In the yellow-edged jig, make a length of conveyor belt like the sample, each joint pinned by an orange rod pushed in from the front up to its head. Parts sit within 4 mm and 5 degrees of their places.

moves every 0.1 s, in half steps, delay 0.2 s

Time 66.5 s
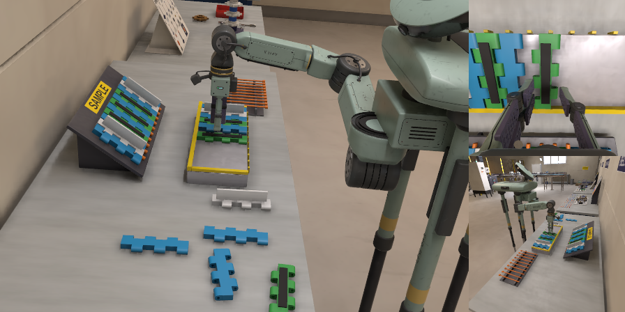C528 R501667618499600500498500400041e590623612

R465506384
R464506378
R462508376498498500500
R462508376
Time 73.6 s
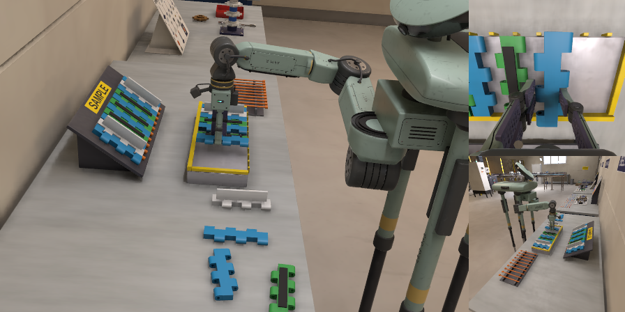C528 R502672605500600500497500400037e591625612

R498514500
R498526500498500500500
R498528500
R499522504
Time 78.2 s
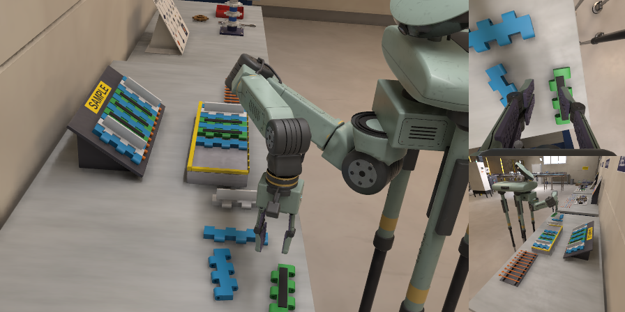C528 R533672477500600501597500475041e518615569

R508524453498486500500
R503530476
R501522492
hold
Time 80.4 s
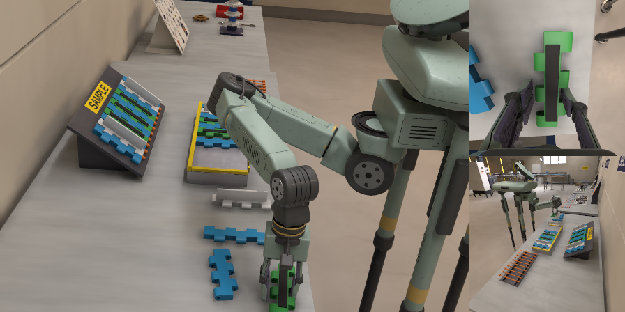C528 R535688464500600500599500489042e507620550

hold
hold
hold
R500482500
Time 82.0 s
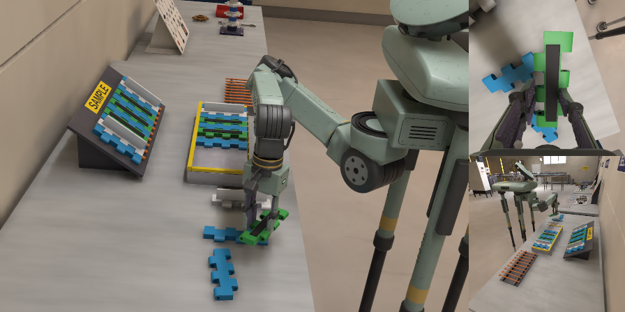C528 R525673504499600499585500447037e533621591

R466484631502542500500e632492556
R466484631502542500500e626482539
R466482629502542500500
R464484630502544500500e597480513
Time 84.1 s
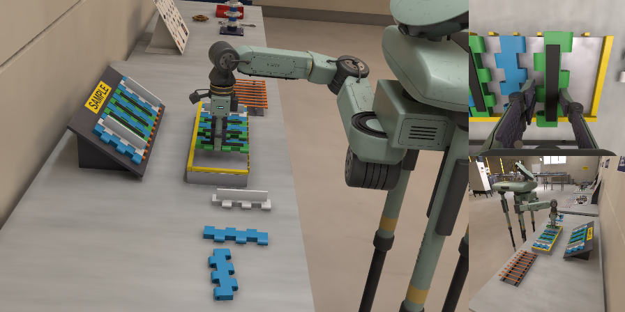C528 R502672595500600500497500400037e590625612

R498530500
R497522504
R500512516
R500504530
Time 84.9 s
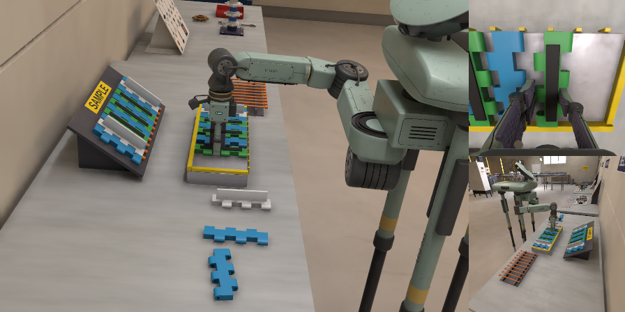C528 R501678600500600499497499400037e590628613

hold
hold
R498500500500500500510
R498500500500500500504
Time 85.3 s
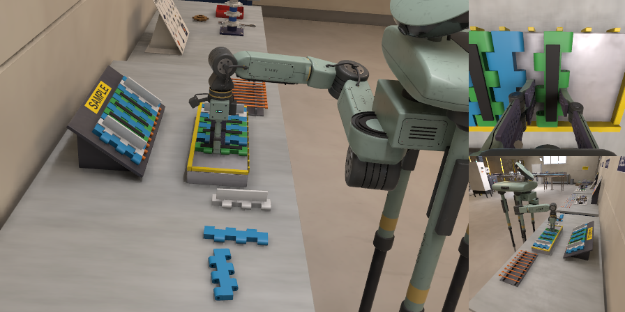C528 R502678603500600500497500400037e591628613

hold
hold
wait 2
R500484500
R500464498
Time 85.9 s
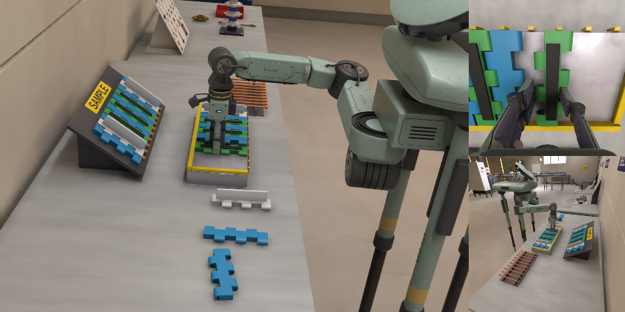C528 R501678603500600500497500400041e590628613

R501448494
R502448484
R503462464
R506484442
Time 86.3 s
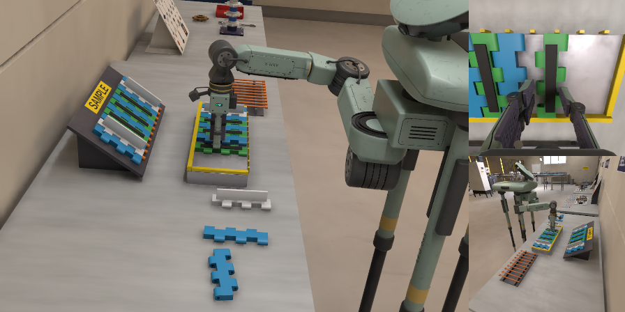C528 R501672602500600500497500400041e590625613

R509498416
R512502395
R514504381
R515506377
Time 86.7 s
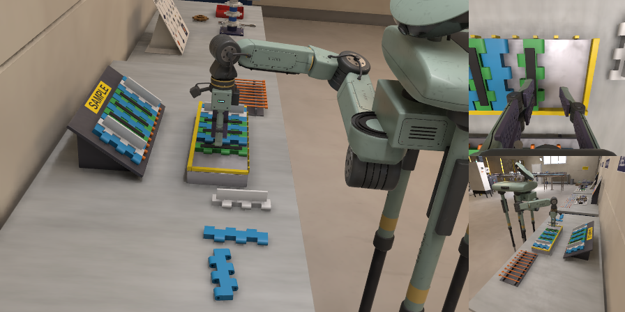C528 R503667590500600500497500400041e589621611

R515506373
R514504369
R514504369
R515504371e421496485
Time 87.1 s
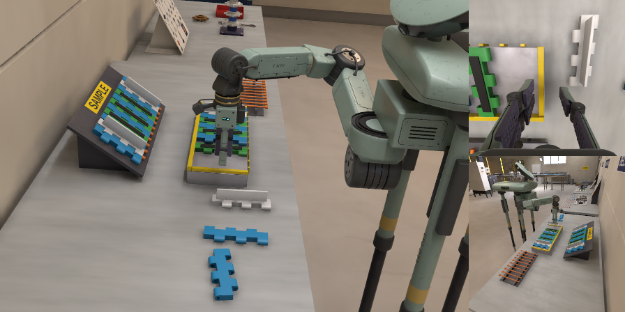C528 R506668564500600501497501400041e583617610

R515504375e407512483
R513506373e399502470
R511506386e402508467
R511506405e416508466
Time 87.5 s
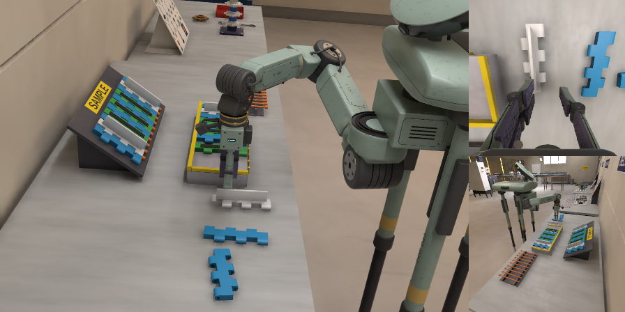C528 R509669537500600501497501400041e567614606

R508516428e438502469
R504530452
R503538474
R501536492
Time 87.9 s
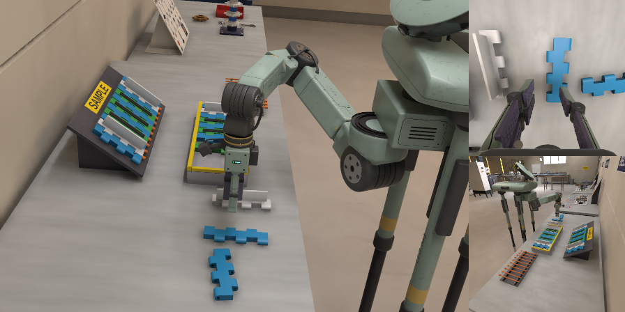C528 R511671516500600501497501400041e548614598

R500524500
R500508500
hold
hold
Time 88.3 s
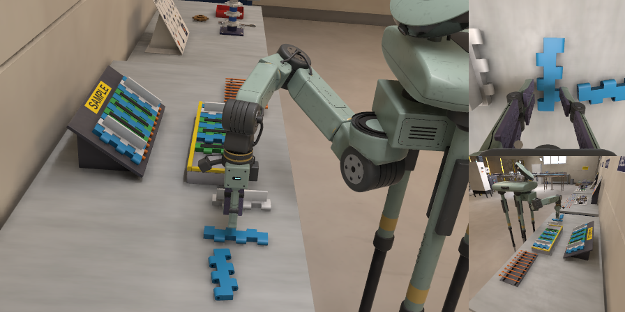C528 R512678513500600500497500400041e545615597

R498510502500500500507
R498522502
R500536502
R500544502
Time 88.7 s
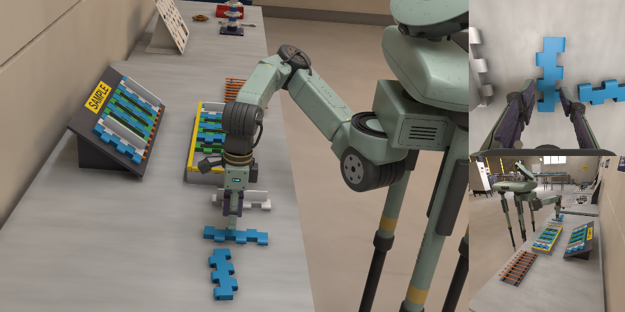C528 R511679513500600500497500400043e545616597

R500538502
R500528500
R500514500
R500504500
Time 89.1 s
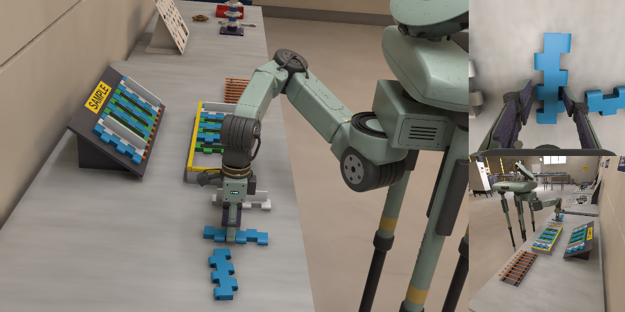C528 R511687513500600500497500400048e544619597

hold
hold
R500500500500500500479
hold
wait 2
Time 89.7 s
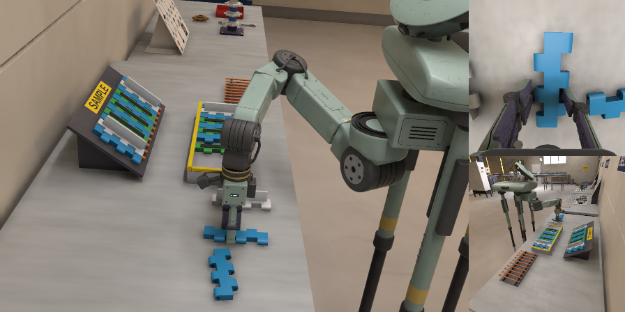C528 R511688513500600500497500400047e543619597

hold
hold
hold
hold
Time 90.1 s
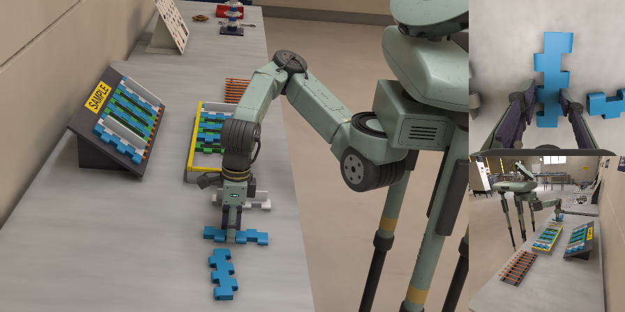C528 R511688513500600500497500400037e543619597

R500482500
R500464502
R498452512
R497450526500502500500
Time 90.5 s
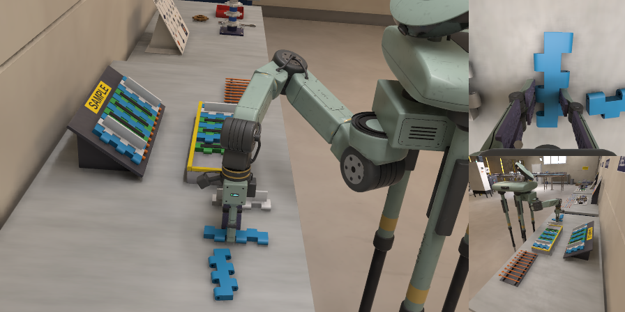C528 R511687513500600500497500400037e544619597

R494458548
R491472569500500500500
R487476597
R483474613e581528541
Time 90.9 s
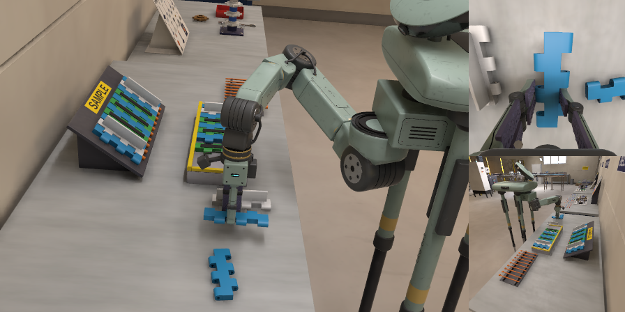C528 R510677519500600500497500400037e550616600

R484474621
R483474625
R483472625
R483472623e563494509
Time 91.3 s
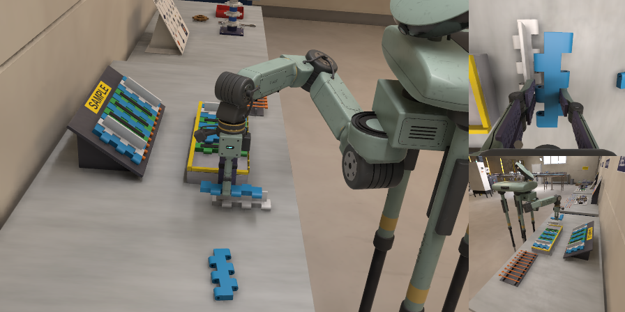C528 R507672542500600499497499400037e568622609

R483472623e559476500
R485474613e542484500
R487480595
R488490573
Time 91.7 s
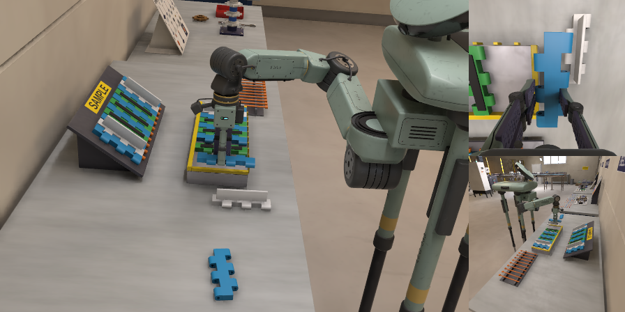C528 R504666568500600499497499400037e582622611

R492512547
R495534525
R499544510
R500540502
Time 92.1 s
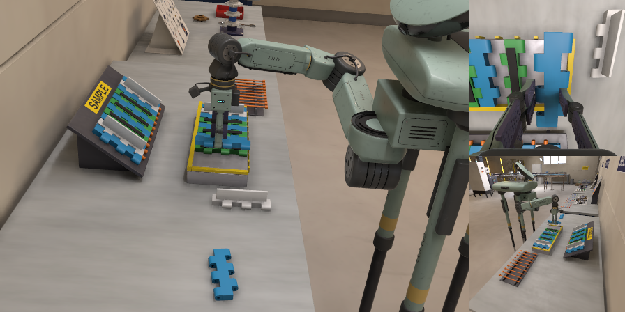C528 R502664584500600499497499400037e586623612

R500524500
hold
hold
hold
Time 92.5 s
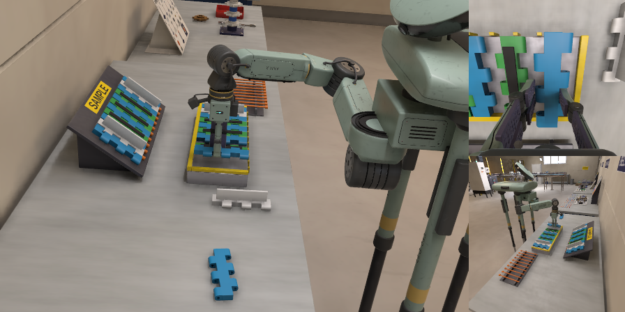C528 R502672586500600500497500400037e587627613

R498514498
R498528498498500500500
R498530500
R499522506
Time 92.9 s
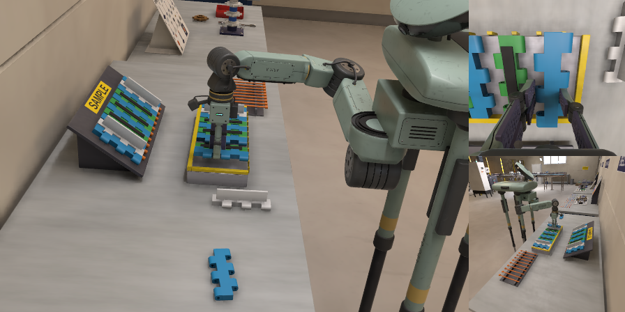C528 R501674586500600500497500400037e587627613

R500510518
R500502530
R499500534
R500502528
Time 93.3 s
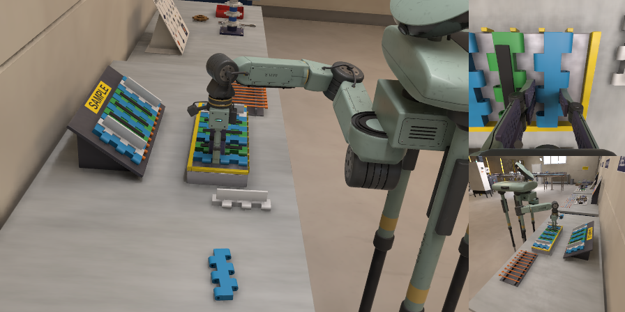C528 R501678588500600499497499400037e587630613

R500502518
hold
hold
hold
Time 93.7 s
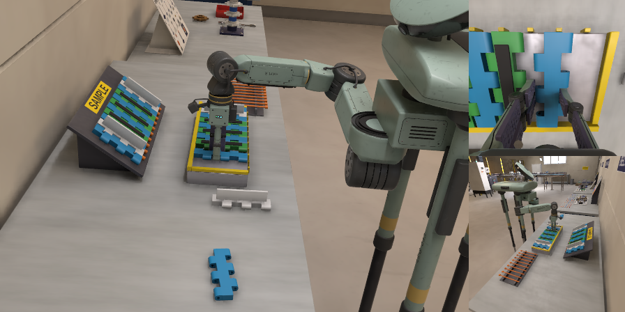C528 R501678593500600499497499400037e589630614

R498500500500500500510
R498500500500500500504
hold
hold
hold
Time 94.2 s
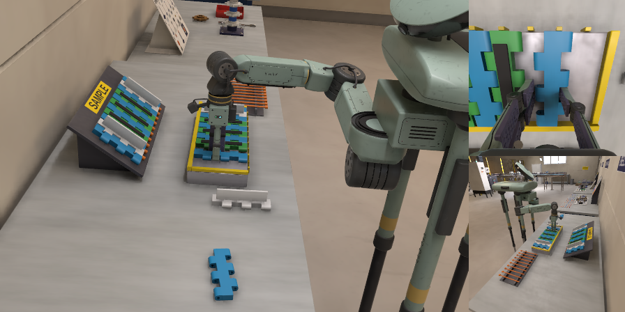C528 R501678593500600499497499400041e588630614

hold
R500490500502500500500
R500480500
R500476500
R500480500
R500488500
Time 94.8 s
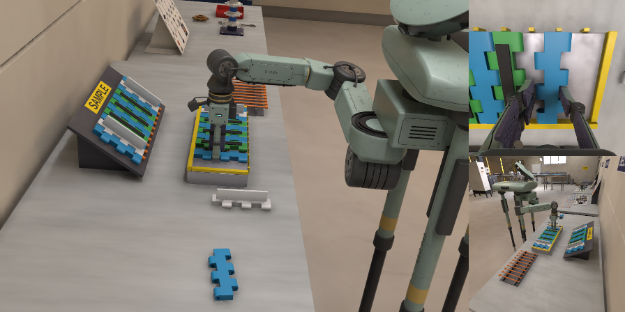C528 R501676593500600500497500400041e588629613

hold
hold
hold
R500502484500500500475
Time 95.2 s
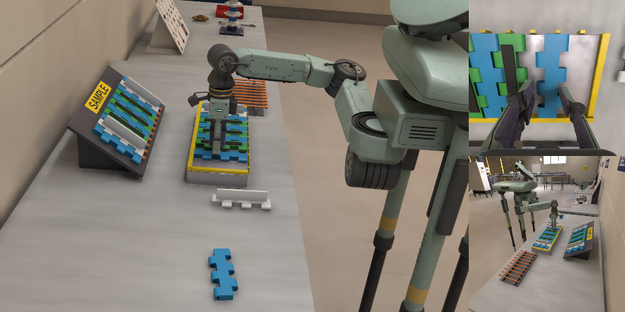C528 R501673593500600500497500400041e588628613

R499502464
R499500447
R498502439
R499508451
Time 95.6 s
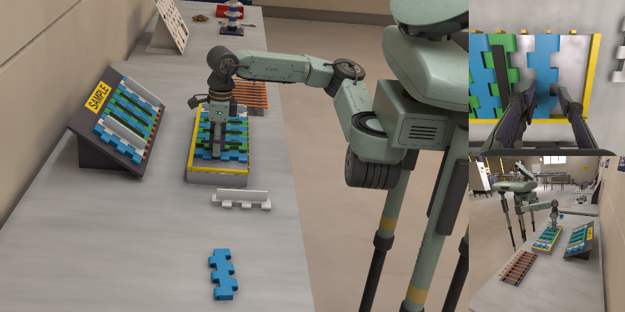C528 R501674588500600500497500400033e587627613

R500514468
R502520488
R499522504
R499514520
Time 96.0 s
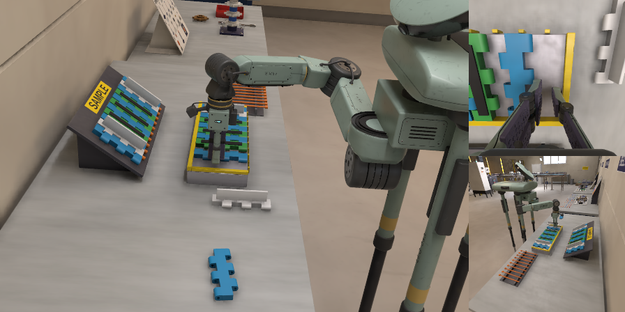C528 R501676579500600500497500400016e584627613

R500504532
R503500535
R504500529
R502500518
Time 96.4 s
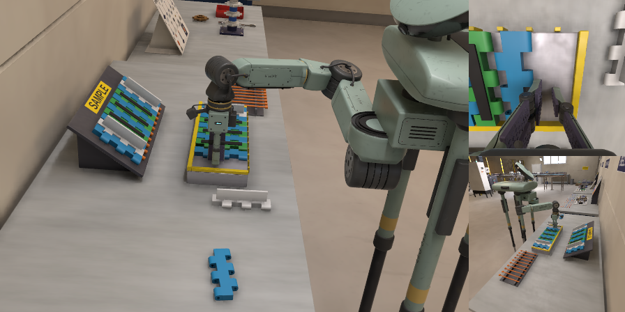C528 R501678584500600500497500400016e585628613

hold
hold
hold
R501484496
R501468492
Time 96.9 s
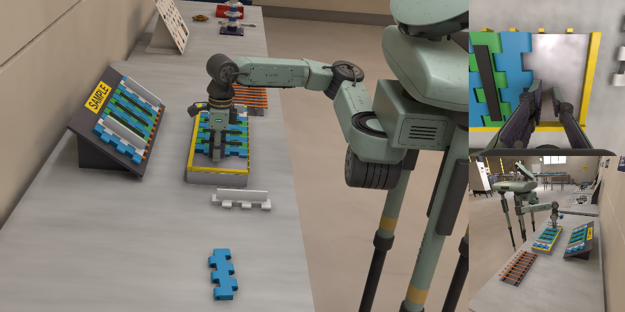C528 R501678587500600500497500400016e587629613

R501460480500494498500
R501462464500486498500
R502478444500476500500
R502494426500468500500
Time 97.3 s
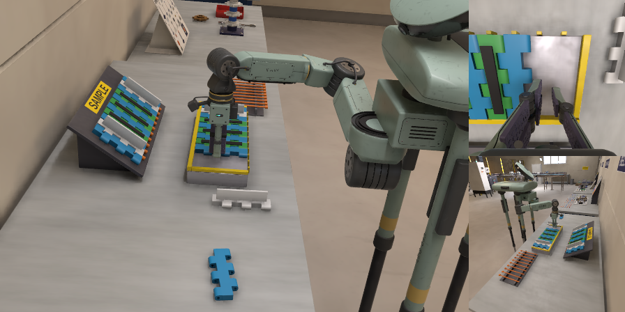C528 R502673585500600500499500400016e586626613

R503502402500456500500
R503504385500450500500
R504504379500446500500
R504504377498444500500e420504483
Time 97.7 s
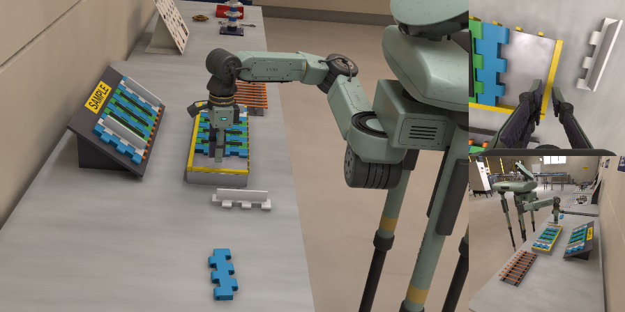C528 R502670569500600500523500403016e580624612

R505504376498444500500e410504476
R505504374498444500500
R505504376498446500500
R504504377498446500500
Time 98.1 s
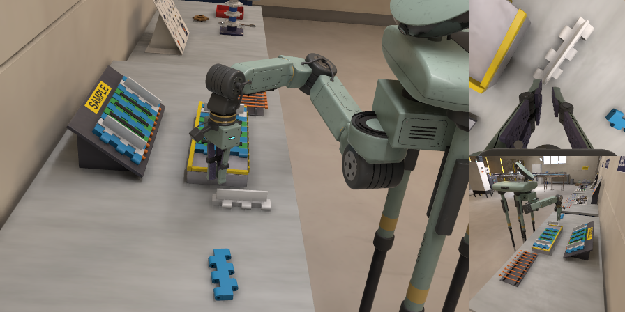C528 R503671543500600501560501420016e563624608

R505504376498444500500
R504504377500446500500
R505504374500444500500
R505504376498444500500
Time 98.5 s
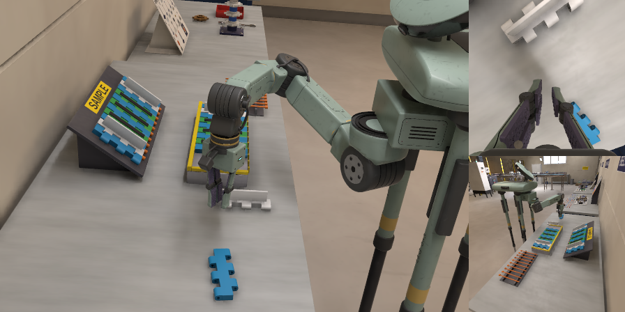C528 R504672516500600501587500450016e542622597

R504502383498448500500
R503502391498452500500
R502506411498462500500
R501514432498470502500
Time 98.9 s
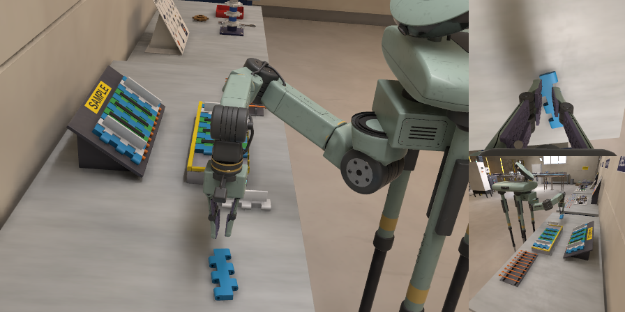C528 R505672490500600501599500489016e521620577

R499522460498482502500
R498528482498492500500
R501520494
R500508500
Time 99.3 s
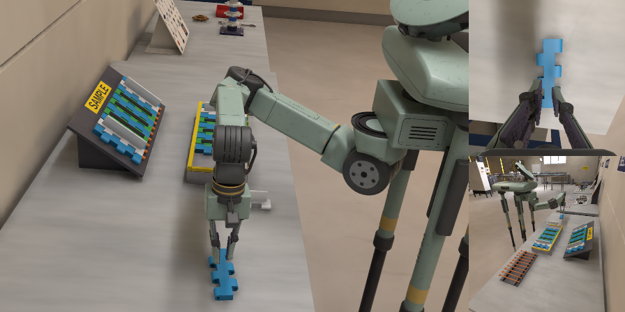C528 R506675474500600501599500512016e512621564

hold
hold
R500500500500500500532
hold
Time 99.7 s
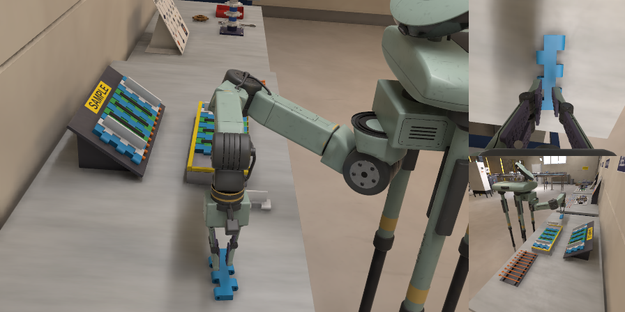C528 R506678474500600500599500513016e512623564

hold
hold
hold
hold
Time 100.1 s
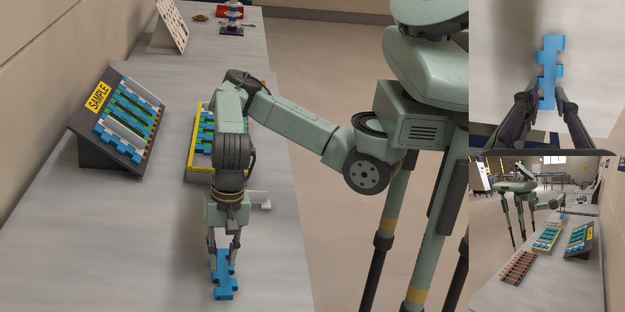C528 R506678474500600500599500513030e512623564

hold
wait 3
R500502500
R500512500
R498522502
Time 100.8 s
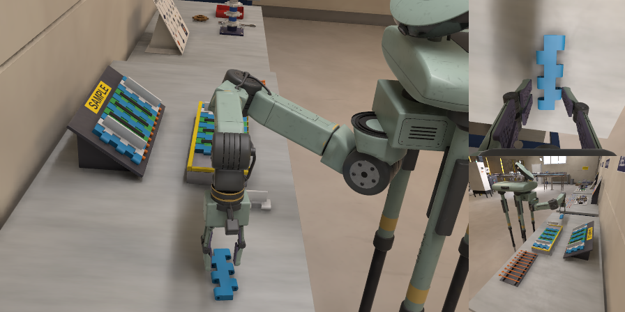C528 R506678474500600500599500513048e512623564

R497534504
R497542504
R500538502
R500528500
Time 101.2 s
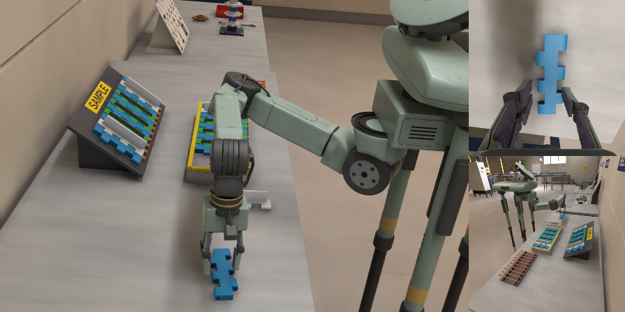C528 R505682474500600500599500513048e511625564

R500514500
hold
R500500500
hold
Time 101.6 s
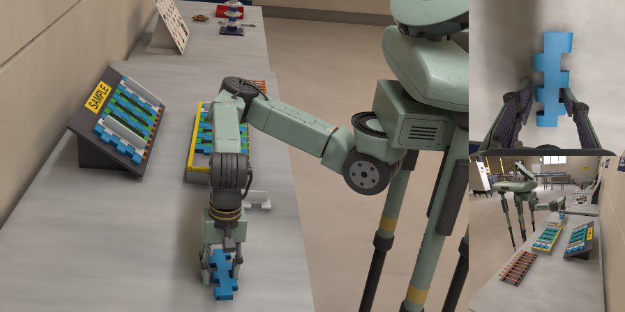C528 R505688474500600500599500513048e511628564

R500500500500500502479
hold
hold
hold
hold
